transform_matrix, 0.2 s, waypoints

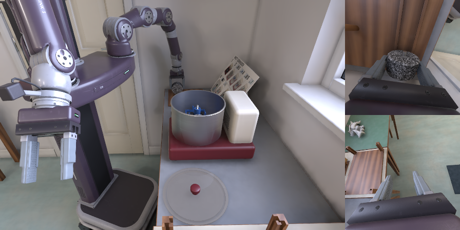R 310 -461 350, 31 -63 -71, -90 -44 0, 56. L 190 614 49, 1 1 -100, -94 -34 -1, 79. Base. Camera 613 -611 628, -30 79 -53, 94 34 -2
right matrix: 0.312 -0.900 0.306 0.310 -0.638 -0.437 -0.635 -0.461 0.704 0.003 -0.710 0.350; gripper: 0.056
left matrix: 0.345 -0.939 0.007 0.190 -0.939 -0.345 0.007 0.614 -0.004 -0.009 -1.000 0.049; gripper: 0.079
base: 0.000 0.000 0.000

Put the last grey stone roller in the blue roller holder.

right matrix: 0.312 -0.900 0.306 0.310 -0.638 -0.437 -0.634 -0.461 0.704 0.003 -0.710 0.350
left matrix: 0.345 -0.939 0.004 0.190 -0.939 -0.344 0.009 0.615 -0.007 -0.007 -1.000 0.054; gripper: 0.069
